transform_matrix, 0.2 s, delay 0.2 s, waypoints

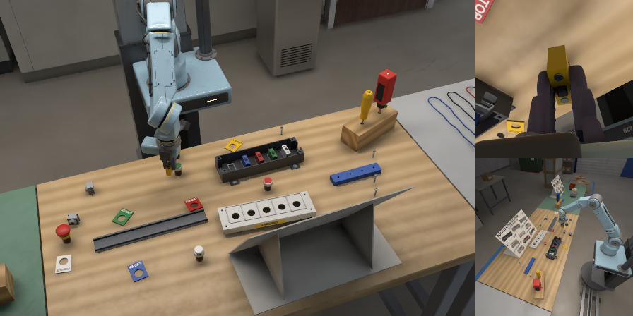R 599 -110 90, -1 -1 -100, -51 -86 1, 13. Base. Camera 1671 -258 1170, -67 22 -70, 33 94 -2
matrix: 0.858 -0.514 -0.006 0.599 -0.514 -0.858 -0.006 -0.110 -0.002 0.008 -1.000 0.090; gripper: 0.013
base: 0.000 0.000 0.000

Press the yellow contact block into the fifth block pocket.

matrix: 0.981 -0.195 -0.007 0.600 -0.195 -0.981 -0.001 0.012 -0.007 0.002 -1.000 0.090; gripper: 0.000
